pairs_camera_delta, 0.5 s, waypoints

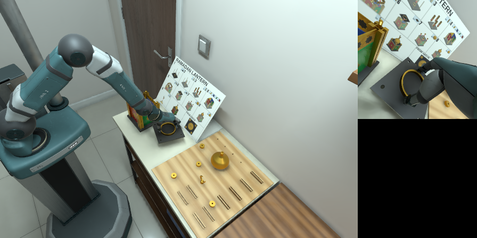R -59 48 1134, -2 68 73, 91 -28 29, 75, tips 16 5 125, 23 95 127, 6 94 125. Base. Camera 943, 3 -68 -73

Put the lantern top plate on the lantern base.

position x=-27 y=-90 z=-57 rotation rx=+0.2 ry=-0.2 rz=+0.0 grip=-14 thumb thumb_x=+1 thumb_y=+24 thumb_z=-1 index index_x=+0 index_y=-6 index_z=+1 middle middle_x=+0 middle_y=-18 middle_z=-2 | base forward=+0 left=+0 turn_left=+0.0
